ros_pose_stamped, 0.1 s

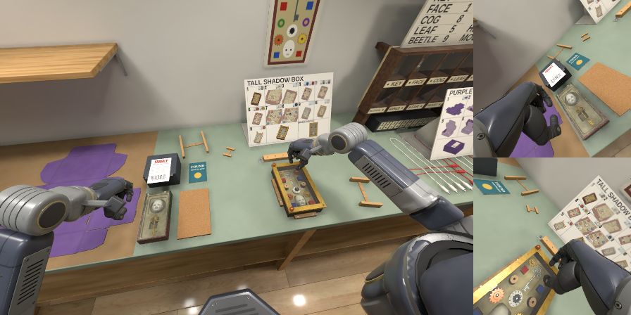R 517 -303 97, -1 1 -100, 95 31 -1, 11, tips 15 29 124, 15 65 125, 6 44 74, -10 40 66, -22 40 59. L 408 250 143, 0 0 -100, -99 15 0, 9, tips 18 -30 107, 18 -64 108, 7 -44 74, -10 -40 66, -22 -39 59. Base. Camera 111 -14 619, 67 -11 -74, -17 -99 0
right_pose: {position: {x: 0.5168, y: -0.3029, z: 0.0973}, orientation: {x: -0.588, y: -0.809, z: 0.000, w: 0.007}}
right_gripper: {position: 0.0106}
right_thumb: {thumb_x: 0.0149, thumb_y: 0.0287, thumb_z: 0.1241}
right_index: {index_x: 0.0154, index_y: 0.0652, index_z: 0.1253}
right_middle: {middle_x: 0.0061, middle_y: 0.0436, middle_z: 0.0744}
right_ring: {ring_x: -0.0098, ring_y: 0.0403, ring_z: 0.0657}
right_little: {little_x: -0.0217, little_y: 0.0395, little_z: 0.0591}
left_pose: {position: {x: 0.4084, y: 0.2500, z: 0.1434}, orientation: {x: -0.652, y: 0.758, z: 0.001, w: 0.000}}
left_gripper: {position: 0.0088}
left_thumb: {thumb_x: 0.0177, thumb_y: -0.0299, thumb_z: 0.1066}
left_index: {index_x: 0.0182, index_y: -0.0637, index_z: 0.1076}
left_middle: {middle_x: 0.0066, middle_y: -0.0436, middle_z: 0.0736}
left_ring: {ring_x: -0.0102, ring_y: -0.0402, ring_z: 0.0659}
left_little: {little_x: -0.0217, little_y: -0.0391, little_z: 0.0594}
base: {forward: 0.0000, left: 0.0000, turn_left: 0.000}

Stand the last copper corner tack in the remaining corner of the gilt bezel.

right_pose: {position: {x: 0.5632, y: -0.3220, z: 0.0966}, orientation: {x: -0.622, y: -0.783, z: 0.000, w: 0.003}}
right_thumb: {thumb_x: 0.0151, thumb_y: 0.0294, thumb_z: 0.1241}
right_index: {index_x: 0.0153, index_y: 0.0652, index_z: 0.1252}
right_middle: {middle_x: 0.0057, middle_y: 0.0437, middle_z: 0.0738}
right_ring: {ring_x: -0.0098, ring_y: 0.0400, ring_z: 0.0653}
right_little: {little_x: -0.0216, little_y: 0.0395, little_z: 0.0592}
left_pose: {position: {x: 0.4085, y: 0.2500, z: 0.1432}, orientation: {x: -0.652, y: 0.758, z: 0.001, w: 0.000}}
left_thumb: {thumb_x: 0.0177, thumb_y: -0.0300, thumb_z: 0.1066}
left_middle: {middle_x: 0.0066, middle_y: -0.0436, middle_z: 0.0735}
left_ring: {ring_x: -0.0103, ring_y: -0.0402, ring_z: 0.0659}
left_little: {little_x: -0.0215, little_y: -0.0391, little_z: 0.0594}
